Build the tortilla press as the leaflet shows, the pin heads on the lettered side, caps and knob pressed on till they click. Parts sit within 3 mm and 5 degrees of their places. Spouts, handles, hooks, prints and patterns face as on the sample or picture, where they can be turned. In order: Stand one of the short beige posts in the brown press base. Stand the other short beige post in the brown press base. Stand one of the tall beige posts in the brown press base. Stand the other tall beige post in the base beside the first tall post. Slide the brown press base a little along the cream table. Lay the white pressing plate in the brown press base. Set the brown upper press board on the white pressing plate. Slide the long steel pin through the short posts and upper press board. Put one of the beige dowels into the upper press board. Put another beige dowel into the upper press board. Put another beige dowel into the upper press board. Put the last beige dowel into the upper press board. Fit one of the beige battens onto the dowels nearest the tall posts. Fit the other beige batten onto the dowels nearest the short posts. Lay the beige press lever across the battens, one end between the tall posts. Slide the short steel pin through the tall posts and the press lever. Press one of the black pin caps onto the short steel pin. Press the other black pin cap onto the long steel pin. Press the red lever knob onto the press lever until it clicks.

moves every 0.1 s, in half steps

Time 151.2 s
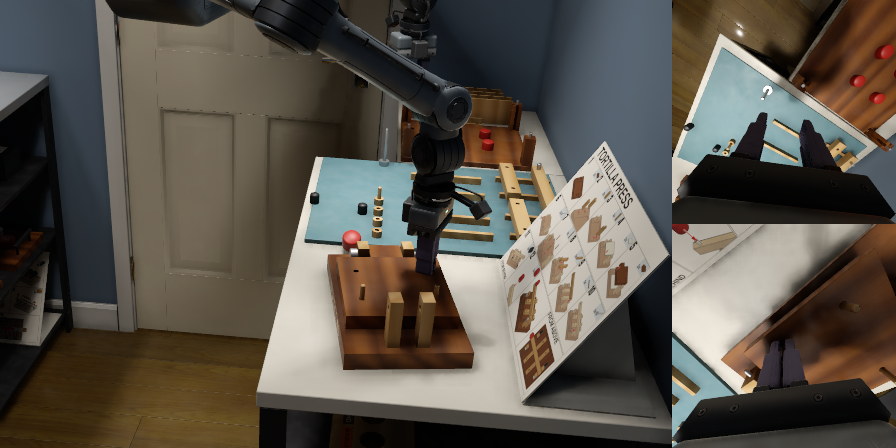C527 R547675558501600500459501409007e489563538 L549642708500600500594500534046e519548769

R486526503
R486526503
R496502502
hold
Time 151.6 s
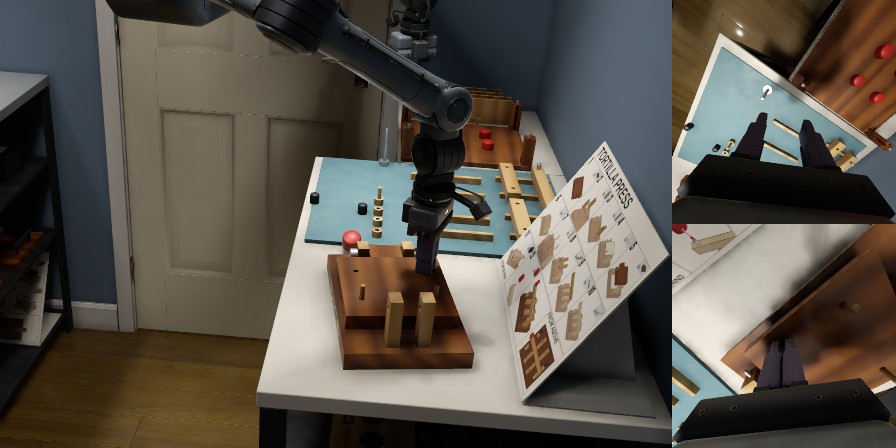C527 R547675558501600500458500409007e489563538 L549642708500600500594500534046e519548769

R496502502500500500500
R496502500
hold
hold
R498500498500500502500
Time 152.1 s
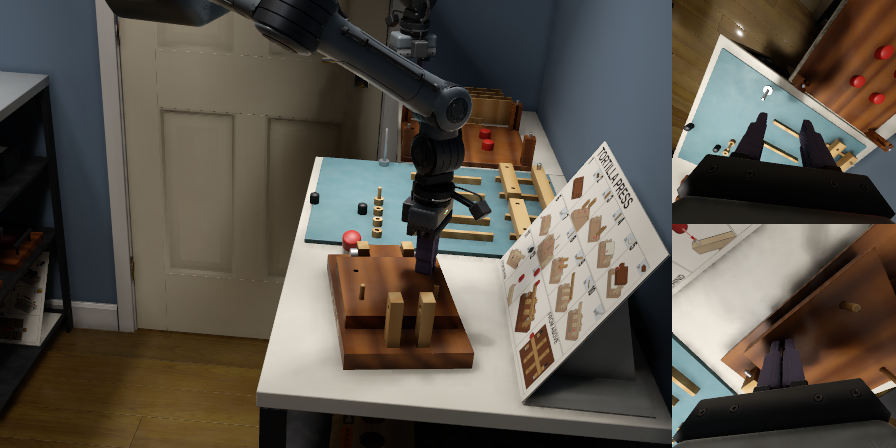C527 R547675558501600500458500409007e489563538 L549642708500600500594500534046e519548769

R500496496
hold
R500496498500500502517
hold
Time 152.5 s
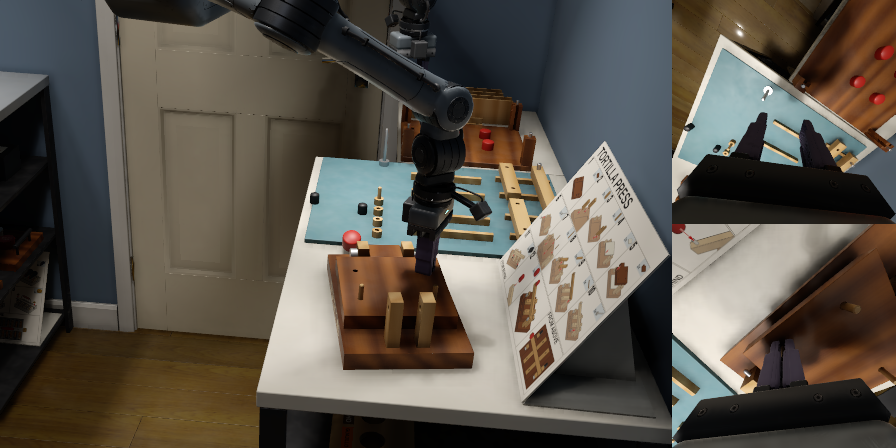C527 R547674558500600500458500409007e489563538 L549642708500600500594500534046e519548769

R502496500500500500500
hold
hold
hold
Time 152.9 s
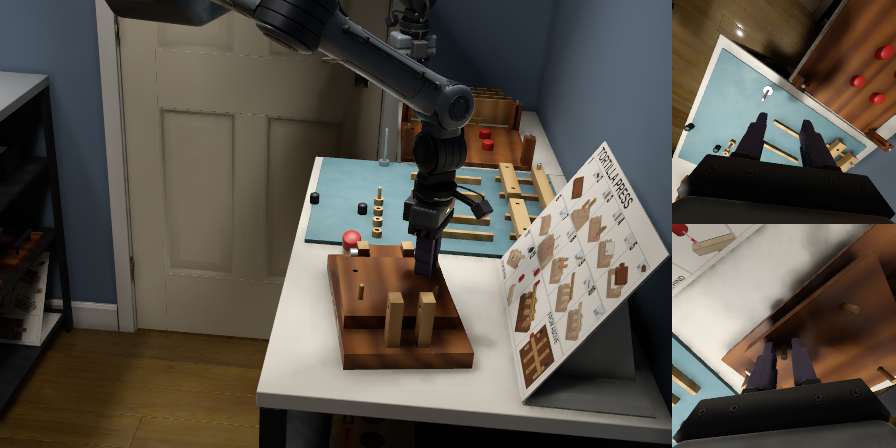C527 R547674558500600500458500409024e489563538 L549642708500600500594500534046e519548769

R498486500
R498470500
R500452504
R499442516
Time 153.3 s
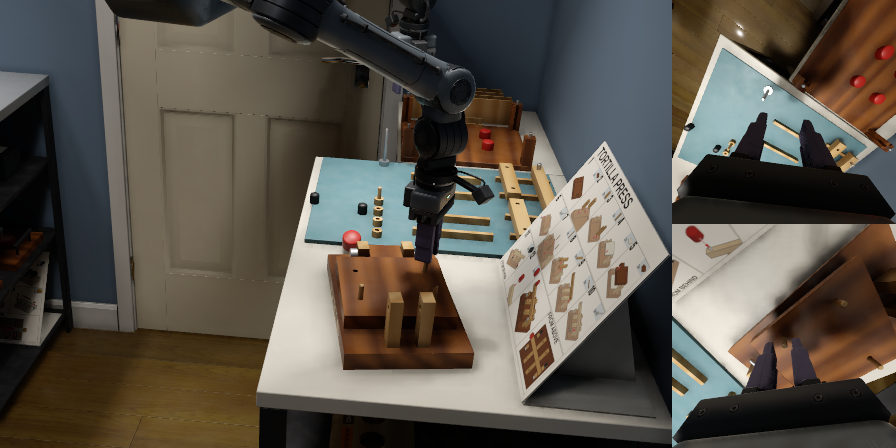C527 R547666559500600500458500409024e488559536 L549642708500600500594500534046e519548769

R493454545500498500500
R487474573500498500503
R485490593500498500500
R485498597500496500500
